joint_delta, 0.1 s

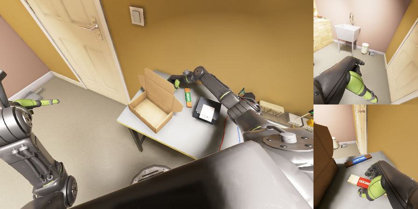R joints 36 39 -32 62 92 -55 -14, 568 -260 30, -14 58 -81, 97 23 0, 29, tips 15 16 125, 15 77 125, 6 44 74, -10 40 66, -22 39 60. L joints 21 12 -3 143 -19 -113 80, 449 293 279, 71 -18 -68, -25 -97 -1, 72, tips 15 12 123, 16 -105 124, 6 -44 74, -10 -40 66, -21 -39 60. Torso joints 456. Base. Head -18 55. Camera 91 -24 614, 54 -18 -82, -31 -95 0

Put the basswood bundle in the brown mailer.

R496488503477503505476501t500500500i500500500m500500500r500500500l500500500 L500500500500500500500499t500500500i500500500m500500501r500500500l500500500 B500500500
